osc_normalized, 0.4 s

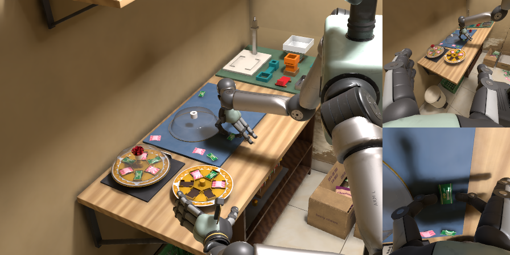R 470 -446 21, -6 2 -100, -94 33 6, 32, tips 0 -26 129, 23 99 132, 0 24 131, -23 103 129. L 403 310 351, 34 -91 -22, -91 -26 -32, 126, tips 0 76 145, 23 -74 147, 0 -74 147, -23 -74 147. Camera 170 1180 1230, 23 -79 -57, -97 -22 -8

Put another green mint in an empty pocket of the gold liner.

[-0.003, 0.000, -0.026, 0.000, 0.000, 0.000, 0.53, 0.000, 0.015, 0.001, 0.000, 0.006, -0.001, 0.000, -0.012, -0.003, 0.000, 0.000, 0.000, 0.000, 0.000, 0.000, 0.000, 0.000, 0.000, -1.00, 0.000, 0.000, 0.000, 0.000, 0.000, 0.000, 0.000, 0.000, 0.000, 0.000, 0.000, 0.000]
